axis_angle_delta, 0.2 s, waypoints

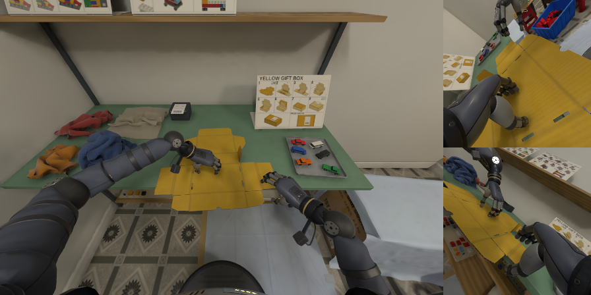R 408 -183 51, 46 30 -83, 70 45 55, 65, tips 15 7 125, 22 87 125, 4 87 125, -12 87 122, -28 89 109. L 518 67 17, 9 0 -100, -1 100 0, 63, tips 14 -9 124, 20 -86 125, 4 -87 125, -12 -90 122, -27 -90 109. Base. Head 0 46. Camera 127 0 574, 70 0 -71, 0 -100 0

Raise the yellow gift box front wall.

right position: -2.0 2.0 -4.0; rotation: -0.13 0.50 0.85 0.5; gripper: 6.4; thumb: 0.0 0.1 0.0; index: 0.0 0.0 0.0; middle: 0.0 0.0 0.0; ring: 0.0 0.1 0.0; little: 0.0 0.0 0.0
left position: -0.2 0.4 -1.8; rotation: 0.96 0.24 0.13 1.9; gripper: 6.7; thumb: 0.1 0.2 0.0; index: 0.1 -0.2 0.1; middle: 0.0 -0.1 0.0; ring: 0.0 0.0 0.0; little: 0.0 -0.2 0.0
base: 0.0 0.0 0.0
